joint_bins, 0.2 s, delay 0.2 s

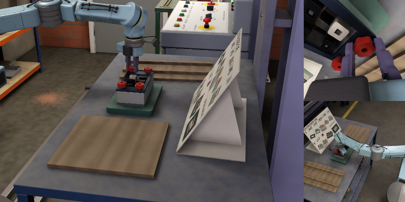R joints -39 83 -84 53 46 109 77, 722 187 98, 0 0 -100, -81 58 0, 29. Torso joints 576. Base. Camera 1025 -1158 615, -16 89 -43, 98 18 0

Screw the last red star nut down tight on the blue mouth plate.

125 133 116 135 132 140 202 0 128 128 128 128
